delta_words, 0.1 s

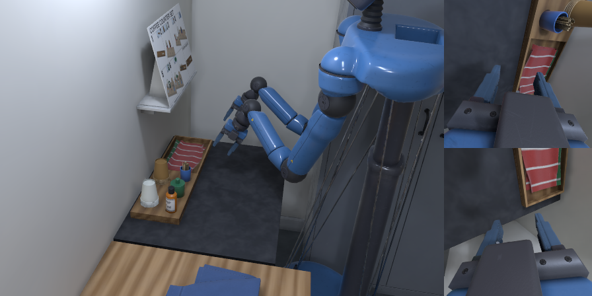R 88 945 1942, -48 87 8, -86 -49 14, 60. L 44 951 1704, -48 87 9, -86 -49 15, 63. Base. Camera 1101, 2 49 87, 100 -4 0

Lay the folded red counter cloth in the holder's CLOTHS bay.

R right 4 up 1 tipright 1 open 34 L right 4 up 1 near 1 tipnear 1 ccw 1 open 31 B500500500
